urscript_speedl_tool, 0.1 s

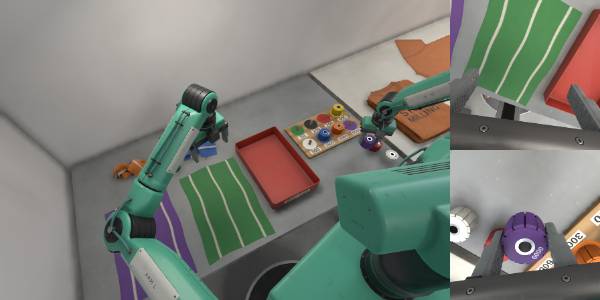R 527 862 637, -1 100 -1, -96 0 27, 49. L -104 640 478, 0 100 0, 78 0 63, 110. Base. Camera 957, -7 80 59, 100 9 0

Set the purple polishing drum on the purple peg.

speedl(in_tool([-0.179, 0.045, -0.008, 0.00, 0.00, 0.00]), a=5) # right
rq_move(178) # right
speedl(in_tool([0.000, 0.000, 0.000, 0.00, 0.00, 0.00]), a=5) # left
rq_move(0) # left
set_base([0.000, 0.000, 0.00])
